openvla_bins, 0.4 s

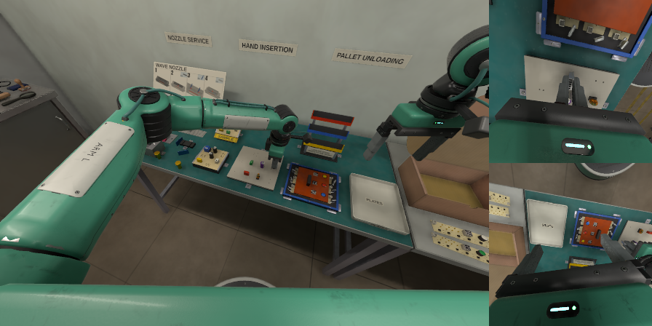R 356 -20 413, 0 67 74, -100 -1 1, 110. L 121 4 695, 0 67 74, -32 71 -63, 7. Camera 564, 0 -67 -74

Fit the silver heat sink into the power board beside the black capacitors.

128 128 128 128 128 128 255 124 112 112 127 153 156 0
